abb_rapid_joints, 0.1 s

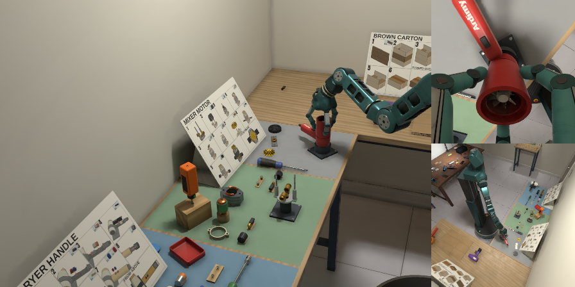R joints 50 32 79 22 -78 147, 451 -374 116, 0 0 -100, -97 26 0, 54, tips 0 -34 152, 31 18 152, -31 18 152. Torso joints 702. Base. Camera 427 1411 1134, 22 -83 -52, -97 -21 -8
MoveAbsJ [49.7,32.0,79.2,22.2,-77.5,147.0], vmax, fine, tool0;
g_MoveTo 53.7;
Set_thumb [0.0,-34.2,152.0];
Set_index [30.9,17.8,152.4];
Set_middle [-30.8,17.8,152.2];
Set_torso [701.5];
Set_base [0.0,0.0,0.0];

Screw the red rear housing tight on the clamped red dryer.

MoveAbsJ [47.1,30.2,82.3,9.8,-73.5,166.0], vmax, fine, tool0;
g_MoveTo 38.7;
Set_thumb [0.0,-26.8,150.2];
Set_index [20.0,11.2,149.5];
Set_middle [-20.2,11.6,149.3];
